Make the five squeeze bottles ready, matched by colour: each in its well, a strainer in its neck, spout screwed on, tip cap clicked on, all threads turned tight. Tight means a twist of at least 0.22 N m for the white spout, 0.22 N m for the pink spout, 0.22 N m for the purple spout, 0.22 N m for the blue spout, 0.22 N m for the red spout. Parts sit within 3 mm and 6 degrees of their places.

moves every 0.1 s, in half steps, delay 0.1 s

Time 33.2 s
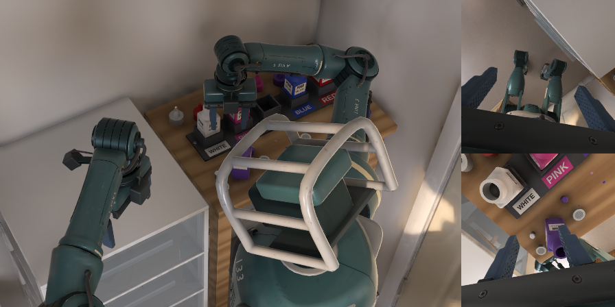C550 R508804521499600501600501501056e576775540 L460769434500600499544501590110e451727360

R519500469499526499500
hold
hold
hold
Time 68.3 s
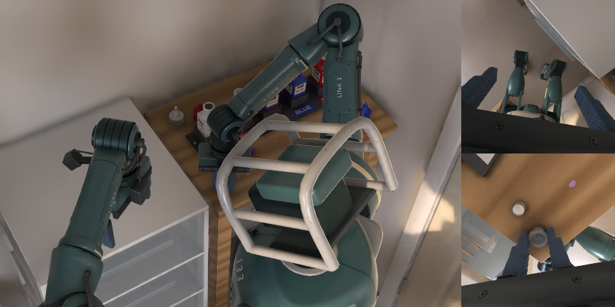C550 R504830500500600500600500498025e561736529 L460769434500600500544501590110e451727360

R500472500
R499448504
R496428513
R493414533
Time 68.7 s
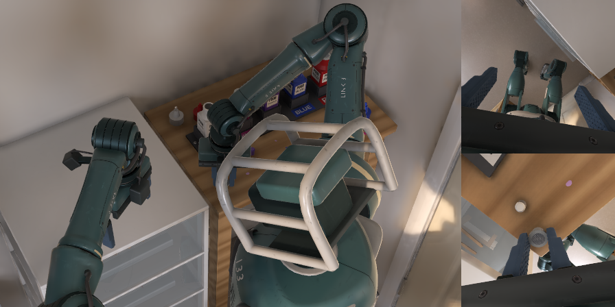C550 R504825500500600500600500498025e565735529 L460769434500600500544501590110e451727360

R488412552
R481418577
R477428592501498499500
R477450601
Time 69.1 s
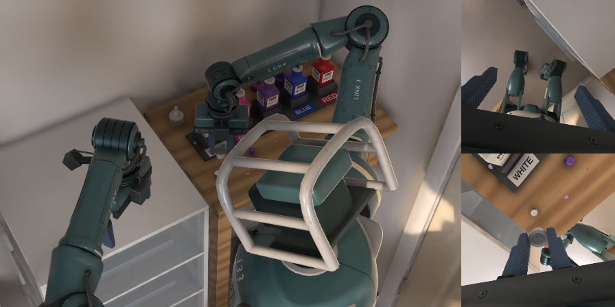C550 R502806511499600500600500499025e573736528 L460769434500600500544501590110e451727360

R479474599501498499500
R480494592
R480500584
R485502561
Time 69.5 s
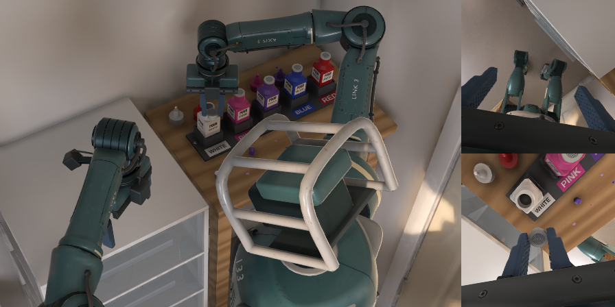C550 R497799531500600499600500500025e571737529 L460769434500600500544501590110e451727360

R491500538
R496500518
hold
hold
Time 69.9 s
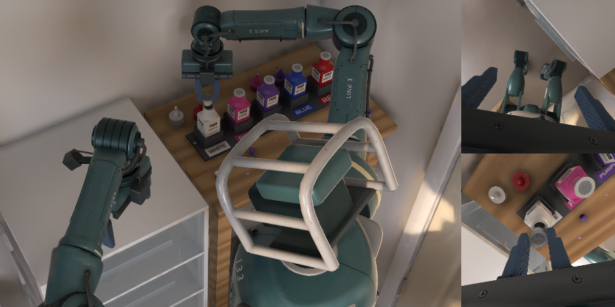C550 R494799540500600500600500500025e568738530 L460769434500600500544501590110e451727360

hold
R503506500
R506512500500498500500
R504520501
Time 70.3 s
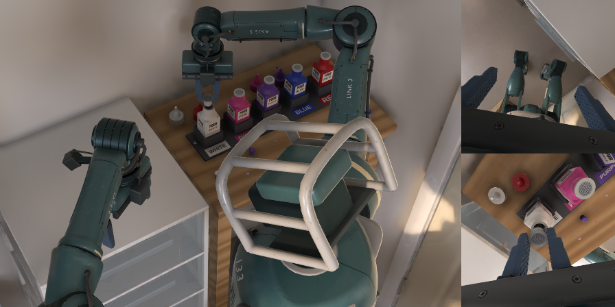C550 R495800540500600500600500500025e568738530 L460769434500600500544501590110e451727360

R503522500
R501524499
R500520500
hold
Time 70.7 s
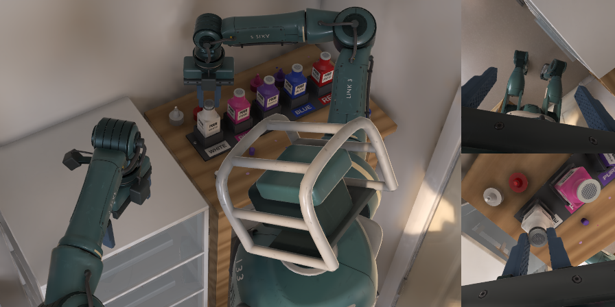C550 R495805540500600500600500501025e568740531 L460769434500600500544501590110e451727360

hold
R500500500
hold
R500500500500500500512
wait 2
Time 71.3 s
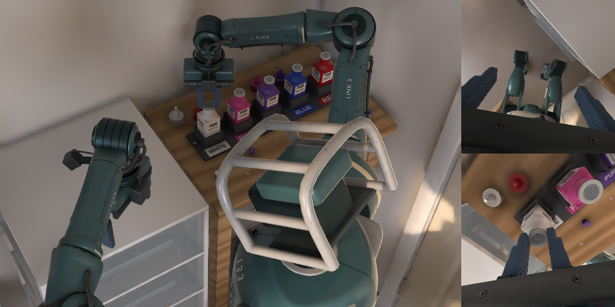C550 R495805541500600500600500501026e568740531 L460769434500600500544501590110e451727360

hold
R500498500500500500510
R500488500
R494476503500502500500
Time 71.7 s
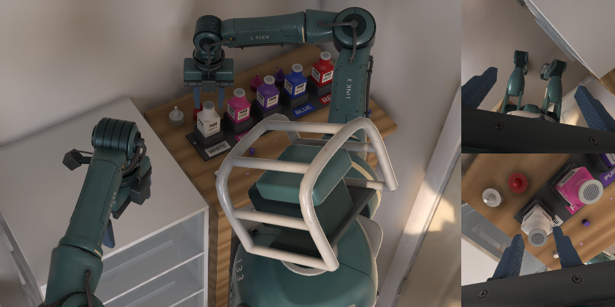C550 R495805541500600500600500501046e568740531 L460769434500600500544501590110e451727360

R479478513500508500500
R461490526500514500500
R437504545500524500500
R419514555500532500500
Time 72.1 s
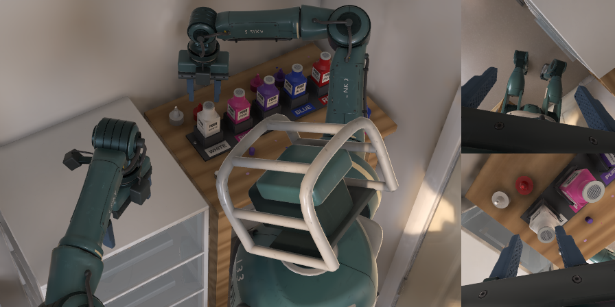C550 R491801543500600500600500495047e564738530 L460769434500600500544501590110e451727360

R424534552500534500500
R441552540501536501500
R468566524501536501500
R487570510501532501500
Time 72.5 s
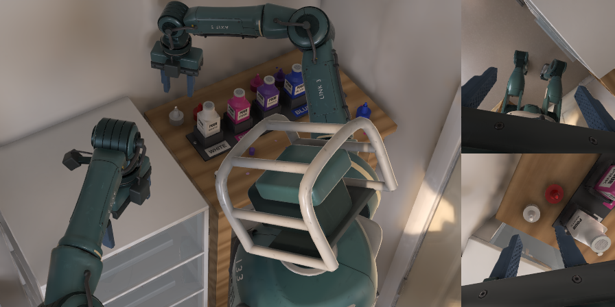C550 R476808553501600500596499471047e545739530 L460769434500600500544501590110e451727360

R499558501501524501500
R501538499501516501500
R501516499
R501504501500502500500
